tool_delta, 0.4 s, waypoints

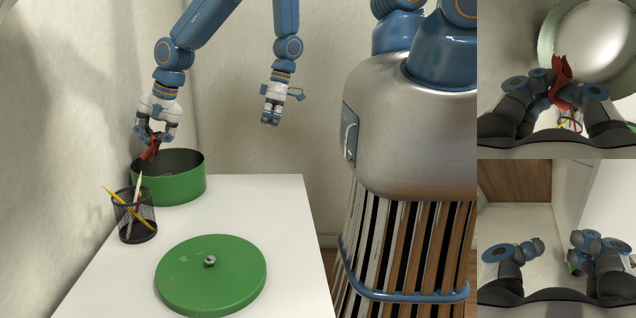R 82 288 987, -27 95 -15, -5 -17 -98, 30, tips 0 -27 108, 15 26 110, -16 26 110. L -231 269 805, -37 93 3, 93 37 -7, 0, tips 0 8 108, 16 -8 112, -16 -8 112. Camera 424, -2 39 92, 100 4 0

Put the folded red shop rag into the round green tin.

R500500500500500500501t500501500i500500500m500499500 L501522579500500500501t500494496i499504497m501505496
